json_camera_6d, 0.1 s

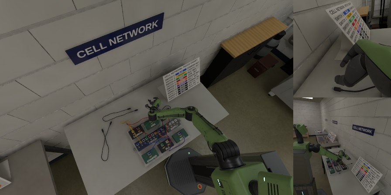R 51 19 1239, -38 -28 88, 83 -52 20, 15, tips 15 26 124, 15 67 126, 6 44 74, -10 40 66. Base. Camera 2116, 2 -42 -91
{"arm": {"position": [0.051, 0.019, 1.239], "rotation": [-0.401, -0.809, -0.429, 0.833, -0.517, 0.198], "gripper": 0.015, "thumb": [0.015, 0.026, 0.124], "index": [0.015, 0.067, 0.126], "middle": [0.006, 0.044, 0.074], "ring": [-0.010, 0.040, 0.066]}, "base": [0.000, 0.000, 0.000]}

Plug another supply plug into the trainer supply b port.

{"arm": {"position": [0.051, 0.028, 1.259], "rotation": [-0.401, -0.807, -0.433, 0.834, -0.517, 0.192], "gripper": 0.014, "thumb": [0.015, 0.026, 0.124], "index": [0.015, 0.068, 0.126], "middle": [0.006, 0.044, 0.074], "ring": [-0.010, 0.040, 0.066]}, "base": [0.000, 0.000, 0.000]}
